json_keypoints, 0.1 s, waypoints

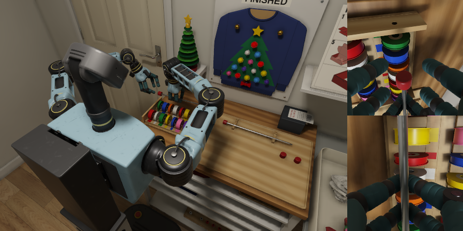R 546 35 126, 18 0 -98, -98 -3 -18, 0, tips 19 -5 130, 19 4 129, -19 4 130, -19 -4 129. L 534 179 161, 25 -41 -88, 97 3 26, 35, tips 19 25 131, 19 -25 131, -19 -25 131, -19 25 131. Base. Camera -218 -421 802, 63 40 -66, 51 -86 -4
{"right": {"points": [525.1, 35.0, 244.0, 556.0, 35.5, 127.6, 536.3, 35.0, 124.1], "thumb": [18.5, -4.7, 129.9], "index": [18.6, 3.9, 129.4], "middle": [-18.6, 4.2, 129.6], "ring": [-18.6, -4.3, 129.4]}, "left": {"points": [503.7, 229.0, 266.2, 559.8, 180.1, 168.2, 507.2, 178.5, 154.1], "thumb": [18.7, 25.4, 130.8], "index": [18.6, -25.3, 130.7], "middle": [-18.6, -25.2, 130.9], "ring": [-18.6, 25.2, 131.2]}, "base": [0.0, 0.0, 0.000]}

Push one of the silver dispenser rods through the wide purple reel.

{"right": {"points": [525.0, 34.0, 244.5, 555.9, 34.6, 128.1, 536.3, 34.1, 124.6], "thumb": [18.5, 0.5, 127.6], "index": [18.6, -4.5, 125.1], "middle": [-18.6, -5.9, 124.7], "ring": [-18.6, 5.4, 124.4]}, "left": {"points": [503.6, 228.0, 266.5, 560.0, 179.2, 168.5, 506.9, 177.6, 154.2], "thumb": [18.7, 25.7, 131.3], "index": [18.6, -25.8, 131.2], "middle": [-18.6, -25.7, 131.5], "ring": [-18.6, 25.6, 131.3]}, "base": [0.8, 75.7, -0.002]}
